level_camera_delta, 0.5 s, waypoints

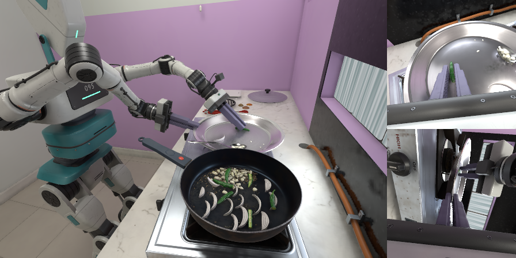R -12 345 700, 92 27 -28, 26 -96 -8, 6. L 171 355 705, 66 67 -35, -46 0 -89, 15. Camera 487, -3 45 89, 100 6 0

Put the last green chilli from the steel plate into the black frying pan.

R500499500500500499495 L500500500500500500494
